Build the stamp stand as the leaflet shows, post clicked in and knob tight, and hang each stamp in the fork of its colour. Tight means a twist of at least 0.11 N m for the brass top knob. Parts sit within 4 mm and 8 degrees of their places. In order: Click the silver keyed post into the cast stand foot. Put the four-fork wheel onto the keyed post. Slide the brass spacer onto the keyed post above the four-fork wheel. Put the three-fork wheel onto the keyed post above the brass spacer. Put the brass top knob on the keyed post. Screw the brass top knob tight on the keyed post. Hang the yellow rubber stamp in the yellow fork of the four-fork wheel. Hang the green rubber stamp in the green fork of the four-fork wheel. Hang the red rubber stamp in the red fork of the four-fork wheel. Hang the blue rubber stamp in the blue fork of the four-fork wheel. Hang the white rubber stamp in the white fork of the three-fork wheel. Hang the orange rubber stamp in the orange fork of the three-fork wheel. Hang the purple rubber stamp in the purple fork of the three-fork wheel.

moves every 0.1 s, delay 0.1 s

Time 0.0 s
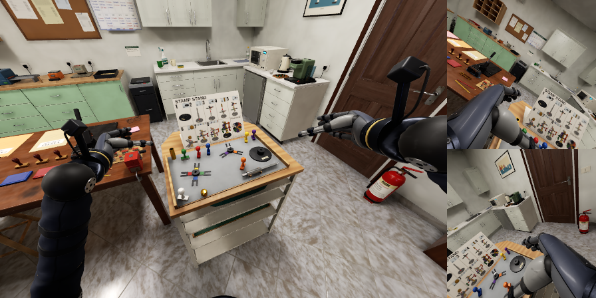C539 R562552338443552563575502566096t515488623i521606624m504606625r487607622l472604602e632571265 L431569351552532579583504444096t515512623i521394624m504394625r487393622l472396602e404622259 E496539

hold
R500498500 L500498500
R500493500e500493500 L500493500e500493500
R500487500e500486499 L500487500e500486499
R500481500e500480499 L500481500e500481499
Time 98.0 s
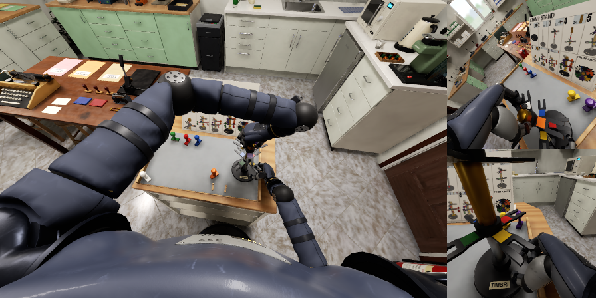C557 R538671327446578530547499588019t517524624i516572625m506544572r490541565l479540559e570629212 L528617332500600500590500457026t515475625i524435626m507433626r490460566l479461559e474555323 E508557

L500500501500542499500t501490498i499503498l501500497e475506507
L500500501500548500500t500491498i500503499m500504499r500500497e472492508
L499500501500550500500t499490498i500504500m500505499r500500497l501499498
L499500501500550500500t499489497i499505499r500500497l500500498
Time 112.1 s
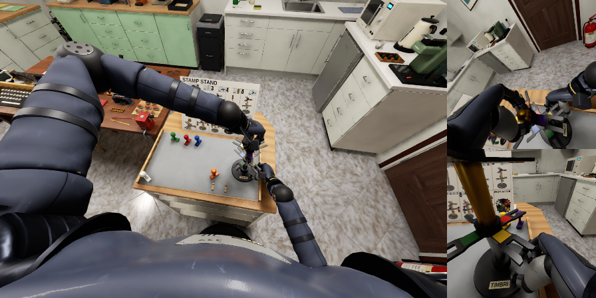C557 R538672327446578530547499588020t518523624i516572625m506544573r490541565l479540559e570629212 L528619331500600500413500450022t516473624i524436625m507436625r490459558l479460552e431541327 E508557

L500501503499527499500t500488497r500499499l500499499
L500501503499525499500e495521502
L500501502500527500500e490541502
L500501502500532500500e494557500
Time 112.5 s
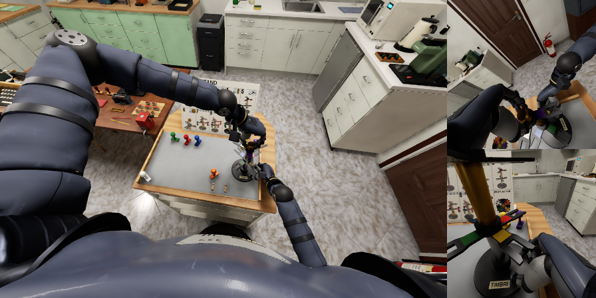C557 R537672327446578530547499588020t518523624i516572625m506544573r490541565l479540559e570629213 L528619332500600500400500497022t515473624i524437625m507436625r490458556l478459551e430540327 E508557

Re500502500 L500500502500538500500e505558499
L500501502499538500500
L500501502499535499500
L501500502500526500500
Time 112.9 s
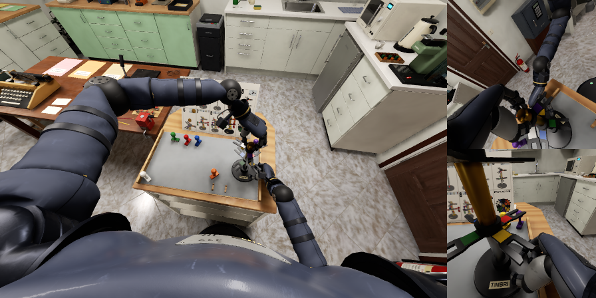C557 R538672327446578530547499588021t518522624i516572625m506544573r490541565l479540559e570629212 L528619331500600500408500540022t515473624i524436625m507436625r490458556l478458551e432561327 E508557

L501500501500515500500
Lt500494499i499503499m500503499
Lt500499500i500499500m500500501
Lt500501500i500498500m500498500
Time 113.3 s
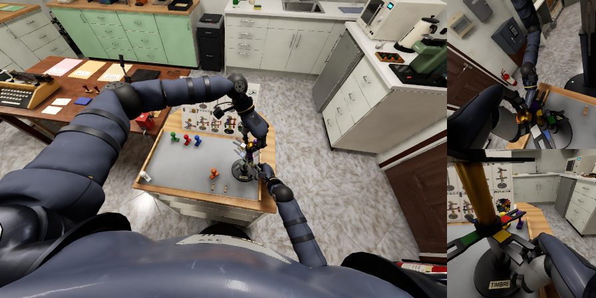C557 R538672327446578530547499588021t518522624i516572625m506544573r490541565l479540559e570629212 L528619331500600499426501567022t515473624i524436625m507436625r490458556l478458551e437563327 E508557

Lt500502500i500497500m500497500
Lt500504500i500497500m500496499
L500501501500501500500t500508500i500491500m500491500r500501502l500501501
Lt500506500r500503503l501503503
